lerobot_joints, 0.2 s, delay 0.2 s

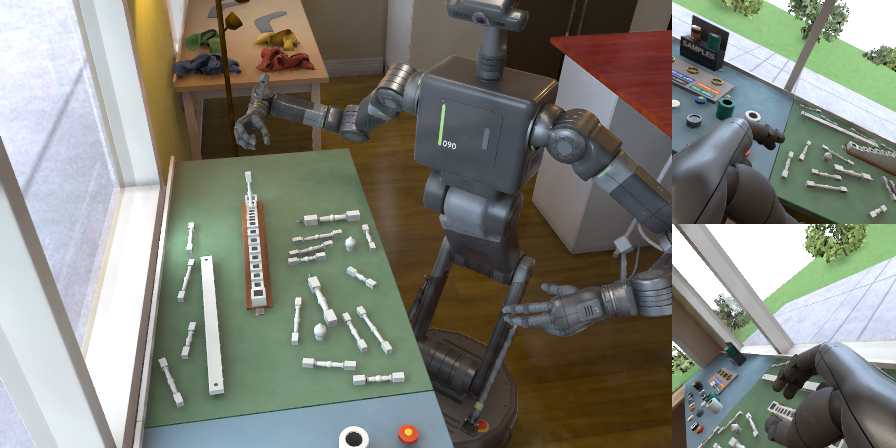R joints -31 37 73 81 123 -93 0, 190 -564 1072, 37 89 -25, 93 -36 10, 26, tips 15 26 124, 24 68 126, 6 68 126, -10 40 66, -22 39 59. L joints -6 61 14 105 120 -66 8, 365 296 1077, -22 -84 -50, -97 25 0, 96, tips 15 12 123, 23 -106 124, 6 -106 125, -10 -40 66, -22 -39 60. Torso joints 377. Base. Camera 1276 499 1893, -65 -48 -59, -59 81 0
{"right_j1.pos": -30.9, "right_j2.pos": 37.5, "right_j3.pos": 73.0, "right_j4.pos": 80.7, "right_j5.pos": 123.5, "right_j6.pos": -92.6, "right_j7.pos": -0.2, "right_grip.pos": 27, "right_thumb_x.pos": 15.1, "right_thumb_y.pos": 26.3, "right_thumb_z.pos": 124.3, "right_index_x.pos": 24.1, "right_index_y.pos": 67.6, "right_index_z.pos": 125.7, "right_middle_x.pos": 6.4, "right_middle_y.pos": 67.7, "right_middle_z.pos": 125.7, "right_ring_x.pos": -9.7, "right_ring_y.pos": 40.0, "right_ring_z.pos": 66.1, "right_little_x.pos": -21.6, "right_little_y.pos": 38.8, "right_little_z.pos": 59.3, "left_j1.pos": -5.9, "left_j2.pos": 61.0, "left_j3.pos": 13.6, "left_j4.pos": 105.1, "left_j5.pos": 119.9, "left_j6.pos": -66.4, "left_j7.pos": 8.0, "left_grip.pos": 100, "left_thumb_x.pos": 15.1, "left_thumb_y.pos": 12.3, "left_thumb_z.pos": 123.0, "left_index_x.pos": 23.3, "left_index_y.pos": -105.5, "left_index_z.pos": 124.3, "left_middle_x.pos": 6.0, "left_middle_y.pos": -106.2, "left_middle_z.pos": 125.3, "left_ring_x.pos": -9.7, "left_ring_y.pos": -40.2, "left_ring_z.pos": 66.0, "left_little_x.pos": -21.5, "left_little_y.pos": -39.4, "left_little_z.pos": 59.6, "t1.pos": 376.6, "forward.pos": 0.0, "left.pos": 0.0, "turn_left.pos": 0.0}

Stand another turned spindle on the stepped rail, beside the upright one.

{"right_j1.pos": -31.2, "right_j2.pos": 33.8, "right_j3.pos": 71.1, "right_j4.pos": 87.5, "right_j5.pos": 119.3, "right_j6.pos": -96.8, "right_j7.pos": -12.8, "right_grip.pos": 33, "right_thumb_x.pos": 15.1, "right_thumb_y.pos": 22.9, "right_thumb_z.pos": 124.3, "right_index_x.pos": 24.1, "right_index_y.pos": 70.0, "right_index_z.pos": 125.6, "right_middle_x.pos": 6.4, "right_middle_y.pos": 70.5, "right_middle_z.pos": 125.7, "right_ring_x.pos": -9.8, "right_ring_y.pos": 40.4, "right_ring_z.pos": 65.7, "right_little_x.pos": -21.1, "right_little_y.pos": 38.9, "right_little_z.pos": 58.7, "left_j1.pos": -5.9, "left_j2.pos": 61.0, "left_j3.pos": 13.6, "left_j4.pos": 105.1, "left_j5.pos": 120.0, "left_j6.pos": -66.4, "left_j7.pos": 8.0, "left_grip.pos": 100, "left_thumb_x.pos": 15.0, "left_thumb_y.pos": 12.0, "left_thumb_z.pos": 123.1, "left_index_x.pos": 23.1, "left_index_y.pos": -105.7, "left_index_z.pos": 124.2, "left_middle_x.pos": 6.0, "left_middle_y.pos": -106.2, "left_middle_z.pos": 125.3, "left_ring_x.pos": -9.8, "left_ring_y.pos": -40.2, "left_ring_z.pos": 65.9, "left_little_x.pos": -20.7, "left_little_y.pos": -38.6, "left_little_z.pos": 59.1, "t1.pos": 376.6, "forward.pos": 0.0, "left.pos": 0.0, "turn_left.pos": 0.0}
